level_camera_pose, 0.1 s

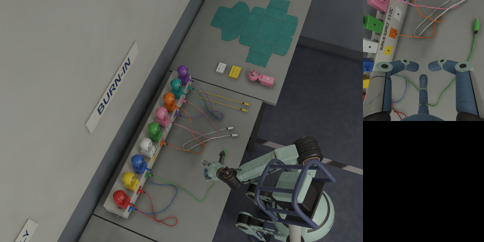R 51 1753 682, -45 72 54, 61 68 -41, 23, tips 0 -19 133, 17 10 133, -17 10 133. Base. Camera 1868, -4 88 47, 100 4 0
R513938420455572554561568459023t500500500i500500500m500500500 B500500500

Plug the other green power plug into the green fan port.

R520939425462573556551567447023i500501500
